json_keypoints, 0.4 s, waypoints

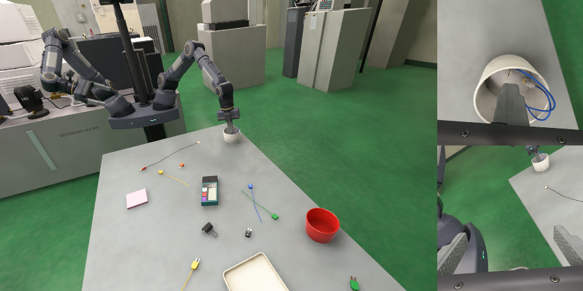R 387 -102 287, -7 89 -45, 94 -10 -33, 110. L 547 497 53, 12 7 -99, 34 93 10, 0. Base. Camera 1496 272 601, -83 13 -54, 21 98 -8
{"right": {"points": [394.7, -208.8, 340.4, 325.5, -95.7, 308.1, 447.5, -108.1, 264.9]}, "left": {"points": [532.0, 488.9, 171.9, 549.9, 506.3, 54.1, 543.1, 487.6, 52.0]}, "base": [0.0, 0.0, 0.000]}

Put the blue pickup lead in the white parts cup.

{"right": {"points": [394.6, -208.7, 340.4, 325.4, -95.5, 308.1, 447.4, -107.9, 265.0]}, "left": {"points": [535.1, 490.0, 171.2, 553.7, 505.0, 53.2, 544.8, 487.1, 51.2]}}
